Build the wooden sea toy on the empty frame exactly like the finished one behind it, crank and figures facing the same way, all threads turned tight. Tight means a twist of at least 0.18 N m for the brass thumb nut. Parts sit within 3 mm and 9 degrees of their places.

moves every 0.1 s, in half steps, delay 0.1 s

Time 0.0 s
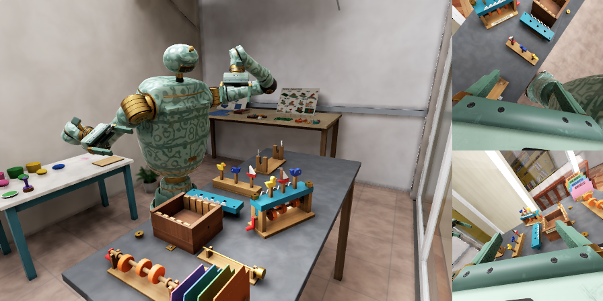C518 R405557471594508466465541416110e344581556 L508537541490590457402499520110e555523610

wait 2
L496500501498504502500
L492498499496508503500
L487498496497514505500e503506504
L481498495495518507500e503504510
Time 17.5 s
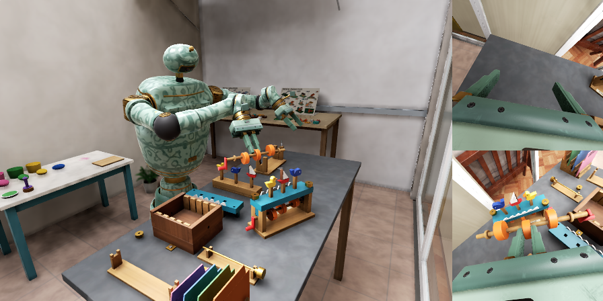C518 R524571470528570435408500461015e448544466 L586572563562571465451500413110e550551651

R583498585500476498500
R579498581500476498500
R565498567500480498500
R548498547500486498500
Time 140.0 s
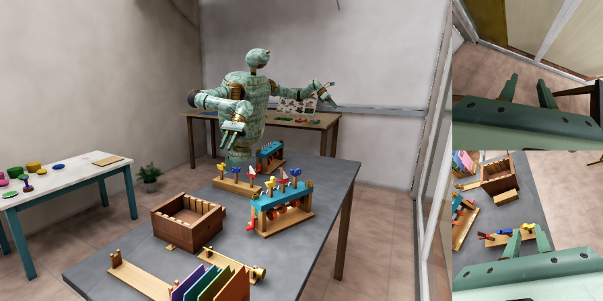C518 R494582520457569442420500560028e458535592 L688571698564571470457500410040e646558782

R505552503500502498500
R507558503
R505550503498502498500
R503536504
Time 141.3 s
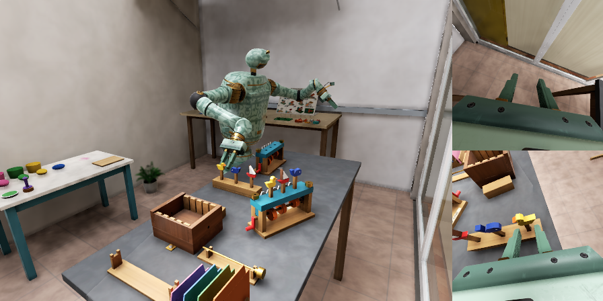C518 R492602516457569442420501560028e462538589 L688571698564571470457500410040e646558782

R485530480
R490518489
R497506496
hold
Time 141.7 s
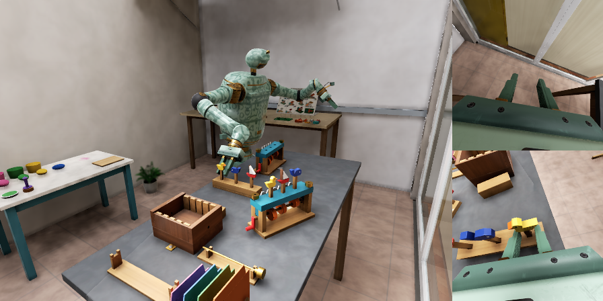C518 R489608512457569442420501560028e464539587 L688571698564571470457500410040e646558782

R500498500500500500472
hold
hold
hold
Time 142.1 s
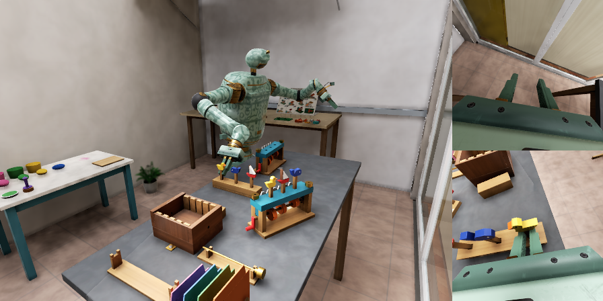C518 R489608512457569442420501560009e464539587 L688571699564571470457500410040e646558782

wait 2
R498484502
R498468502
R500454500
R500446500500498500500
R504426501500488500500
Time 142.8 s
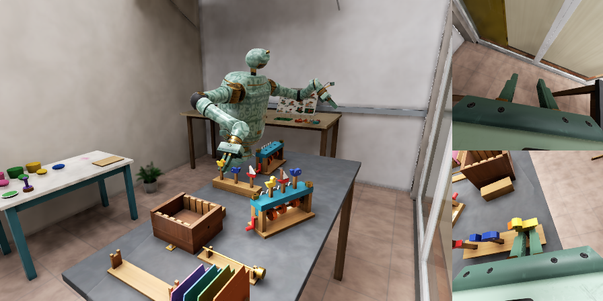C518 R489603512457569442420501560009e463538588 L688571699564571470457500410040e646558782

R509410505500474500500
R518410510500466500500e453486537
R525426517500462500500e461494534
R536446523500462500500
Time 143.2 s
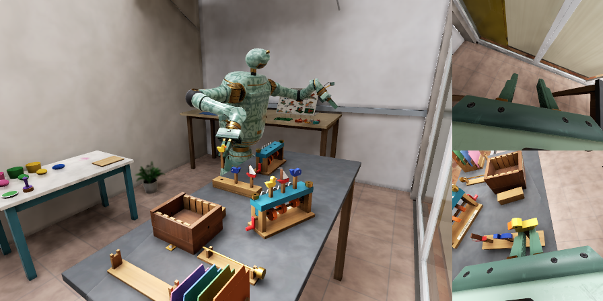C518 R491586513467569436412501547009e455534594 L688571699564571470457500410040e646558782

R541462530500460500500
R546478536500460500500
R548488539500460500500
R553492541502462500500
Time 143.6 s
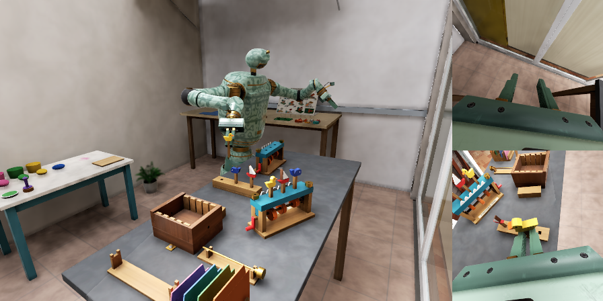C518 R498578518483569429403501524009e449533600 L688571699564571470457500410040e646558782

R551494541502462500500
R551494543502460498500e483504521
R551492543500460498500
R551492543500462500500
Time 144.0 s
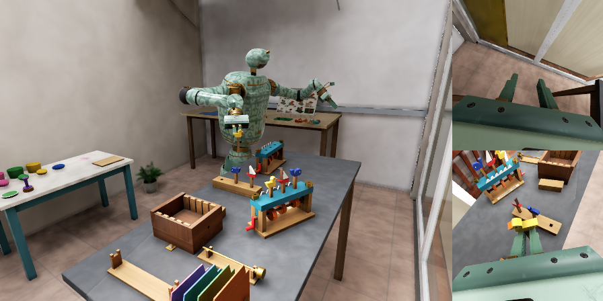C518 R510576527506569428400501492009e445532604 L688572699564571470457500410040e646558782

R551492543500462500500
R551492543500460500500
R549492545502460500500e490504512
R549492545502460500500e495506507
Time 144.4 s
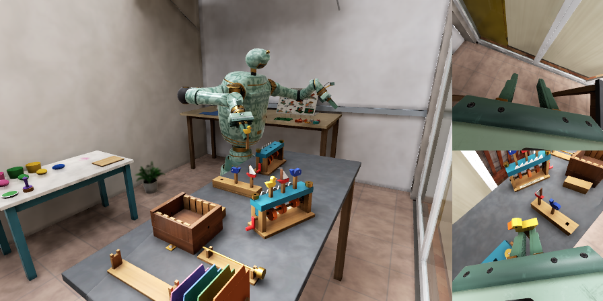C518 R521574536526569432406500465009e443532607 L688572699564571470457500410040e646558782

R549492545500460500500e497504505
R550492547500462500500
R550492547502462498500
R550492547502460500500
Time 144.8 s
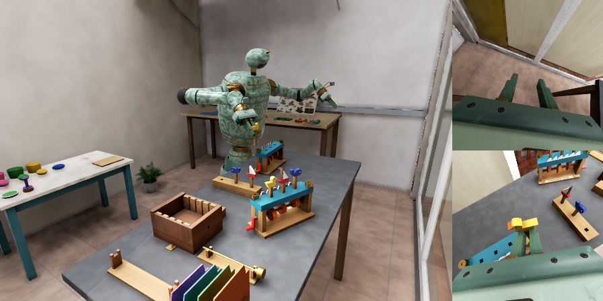C518 R531573546543569442420500440009e443533608 L688571699564571470457500410040e646558782

R547494546500462500500
R538494537500470500500
R526494526500478500500e505508493
R512496514500488498500
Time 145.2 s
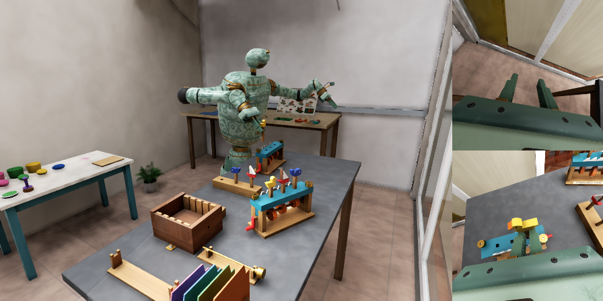C518 R541572554556569455438500422009e444532607 L688572699564571470457500410040e646558782

hold
hold
hold
R504520497
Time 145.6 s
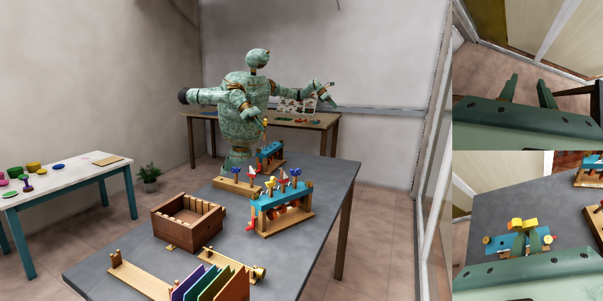C518 R543571556559569458442500418009e444533607 L688571699564571470457500410040e646558782

R508542497502500502500
R510548497
R508540497
R504524497
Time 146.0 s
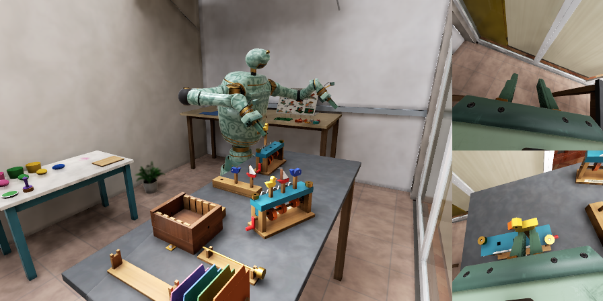C518 R544578555559570459442501418009e445533604 L688572698564571470457500410040e646558782

hold
hold
hold
R500502502
R500506500
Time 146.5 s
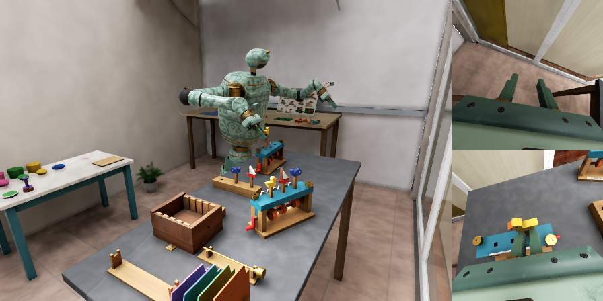C518 R545581555559570459442500419009e446533604 L688571699564571470457500410040e646558782

R500510500500498498500
R500512500
R498510500
R500510500
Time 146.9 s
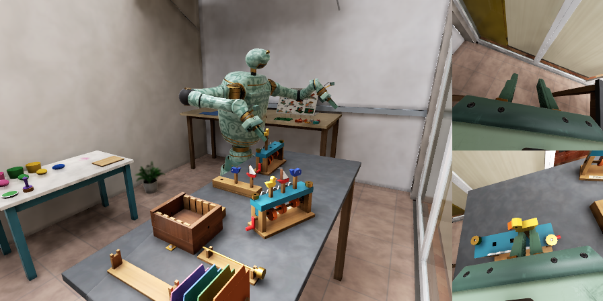C518 R545583555560569459443501418009e446534603 L688571699564571470457500410040e646558782

R500512500
R500512502
R498510502
R498510502
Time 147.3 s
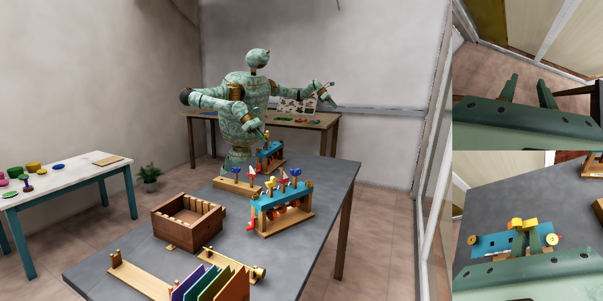C518 R545586555560569459443501418009e447534603 L688571698564571470457500410040e646558782

R500510500
R500510500
R500510500
R498512500
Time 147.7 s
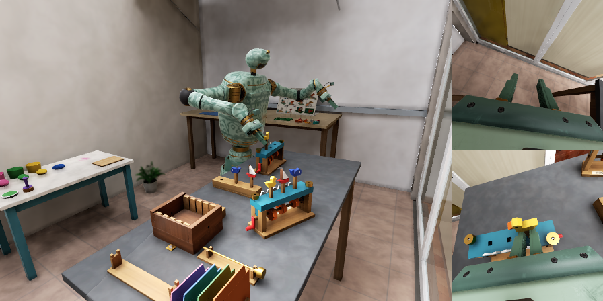C518 R545588555560569459443501418009e447534603 L688571699564571470457500410040e646558782

R498512500
R498512502
R500510502
R500510500e504512497
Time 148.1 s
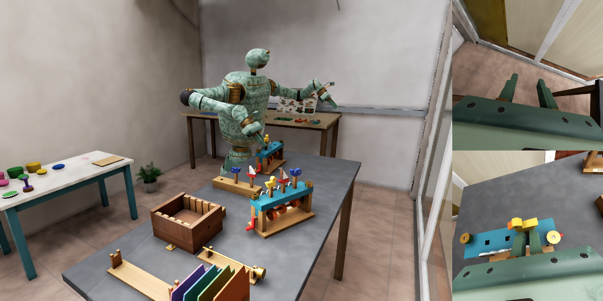C518 R545591555560569459443501418009e447534602 L688571699564571470457500410040e646558782

R500510500e504510497
R500506500
hold
hold
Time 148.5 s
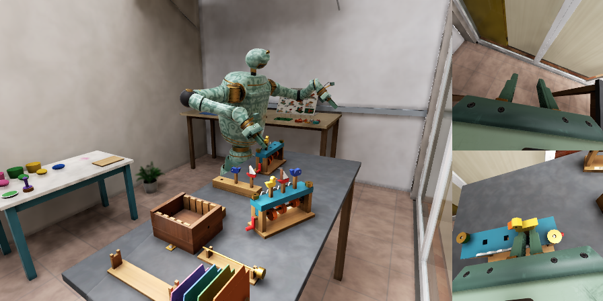C518 R545593555559569459443501418009e448535602 L688572699564571470457500410040e646558782

R498500500500500500510
hold
hold
hold
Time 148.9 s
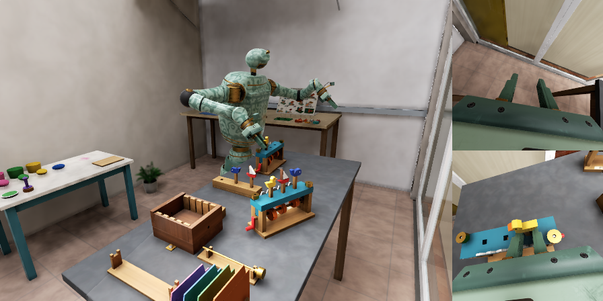C518 R545593555559569459443501418019e448535602 L688571699564571470457500410040e646558782

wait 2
R491486507
R480474515
R469462523
R461454524500502500500
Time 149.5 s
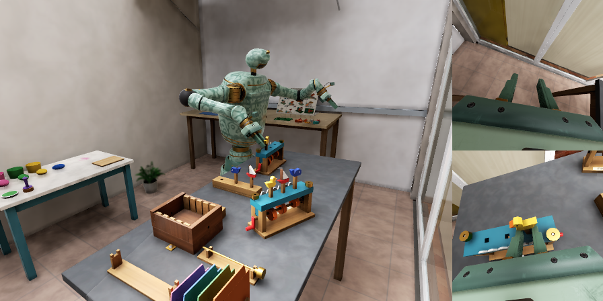C518 R543591556559569459443501418019e446534604 L688572698564571470457500410040e646558782

R454436519500512500500e462486556
R451424509498522500500e470488553
R461434482498532500500e487492524
R475458451500536500503e508496489
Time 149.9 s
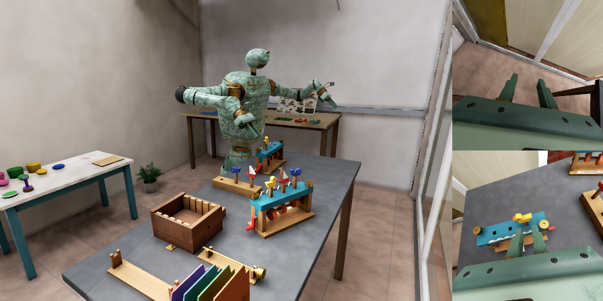C518 R534578560556569454436500423019e438531615 L688571699564571470457500410040e646558782

R487482427500540500500e523504462
R494494418498540500503
R497498415496540501500
R497498415496540501500
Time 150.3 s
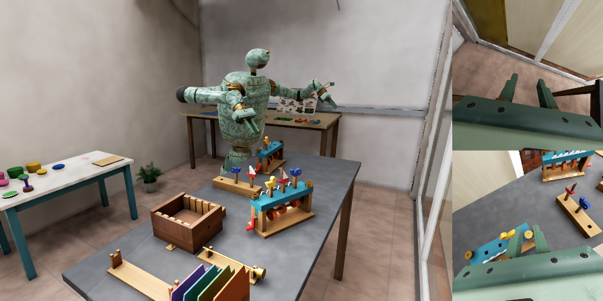C518 R530573547542569441418500443023e442531610 L688572698564571470457500410040e646558782

R497500415498540500500
R497500415498540500504
R498498417496540501500
R496500418496542501500
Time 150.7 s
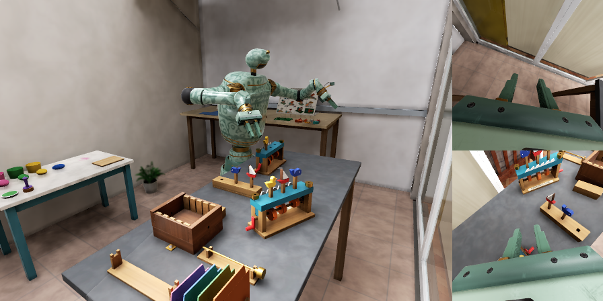C518 R529573530523568431405500468027e451533598 L688571699564571470457500410040e646558782

R496500420496540501500
R496500420498540500500
R497506426498540500500
R496512434496540501500
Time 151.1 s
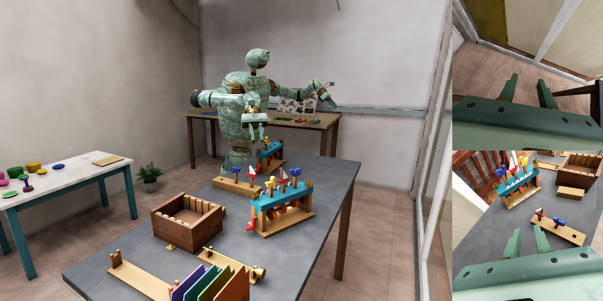C518 R528573513503568426400500496027e464536588 L688571699564571470457500410040e646558782

R496524446496540501500
R493534456496540501500e565514472
R493544469496540501500e563514476
R492552477496540501500e567518478
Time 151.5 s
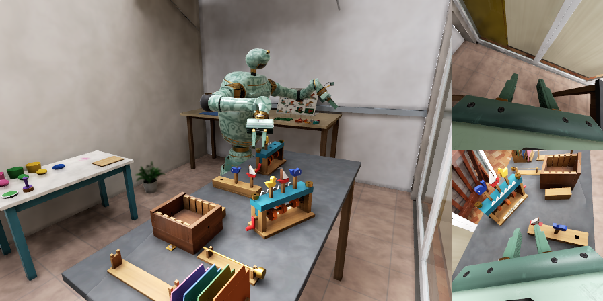C518 R527578502482567428403500525027e477540581 L688571699564571470457500410040e646558782

R494566489498540502500
R493568497498538502500
R494558503498530500500
R495542505498522500500
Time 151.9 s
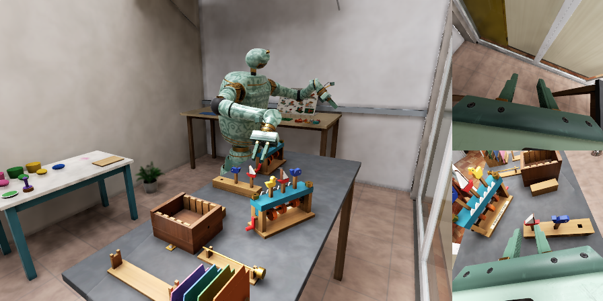C518 R526588498464566434412500548027e491544577 L688571699564571470457500410040e646558782

R497522505500512500500
hold
R500500500
hold
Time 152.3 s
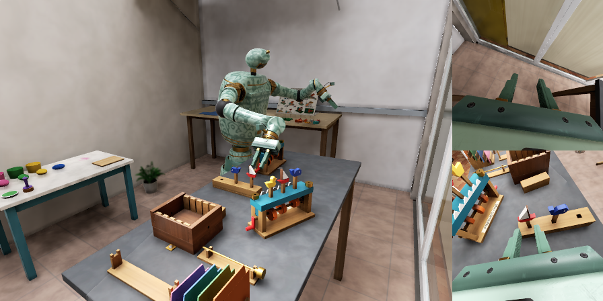C518 R525596499455566440420500560027e495547577 L688572698564571470457500410040e646558782

R498502498
R490516489498498498500
R481532479
R475542471
R477542469
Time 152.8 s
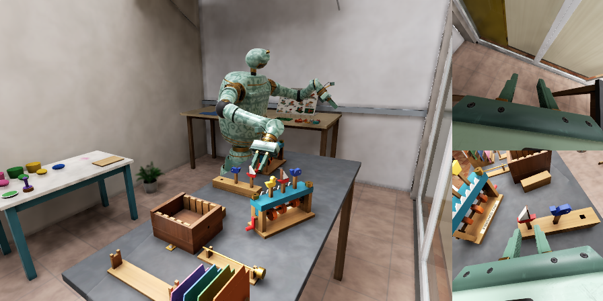C518 R524600497456565439419501559027e495548577 L688571699564571470457500410040e646558782

R480538473
R485530478500498498500
R490516487
R495504495
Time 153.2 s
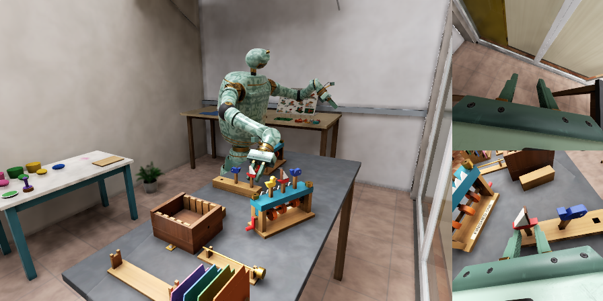C518 R519608491456566439419501559027e499551577 L688572699564571470457500410040e646558782

hold
R500498502500500500473
hold
hold
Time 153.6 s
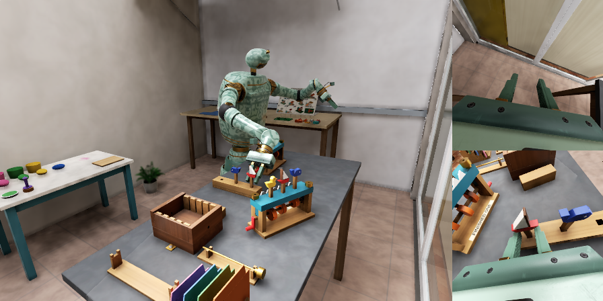C518 R519608490457566438419502559020e499552577 L688571699564571470457500410040e646558782

hold
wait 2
R500484500 L489500477
R498468500 L475502453500500500497
R498456500 L463502427500498500500
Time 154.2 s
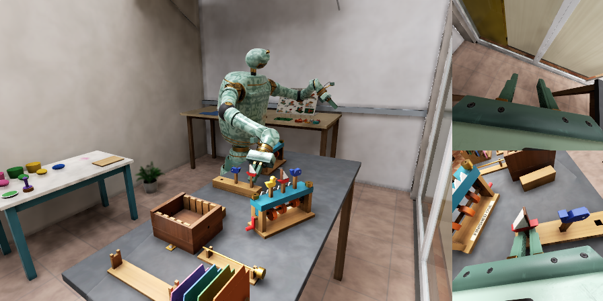C518 R519607490457566438419502559009e498551577 L687572697564571470457500410040e647558780

R500448502 L454504412
R516434510500494500500 L451502404500498498500
R535428519500486500500 L451502404
R562444533498476500500e484476498 L452502406
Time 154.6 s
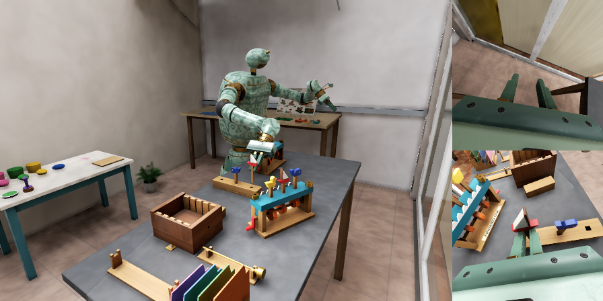C518 R521595491459566437417502556009e495547577 L678573677565570471459500409037e651562761

R581466544500468502500 L449504404500498500497
R595478551500464502500 L451506404e486510391
R597482552500464500500 L451504404500498498500
R595482553500464500500 L450504406
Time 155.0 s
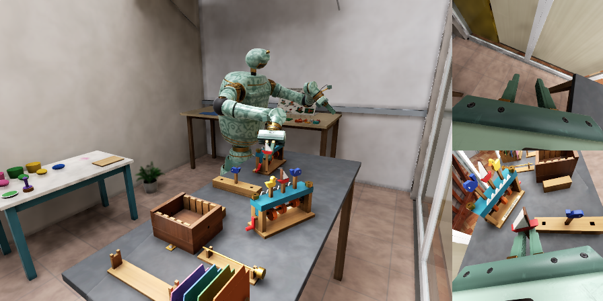C518 R538587500473565429407501536009e492544577 L668574657565570472460500408034e650563739

R595480553502462500500 L450502406
R595480553502462500500 L452502408498498500500
R597480554500464500500 L454504412498498500497
R597480554500464500500 L463502427
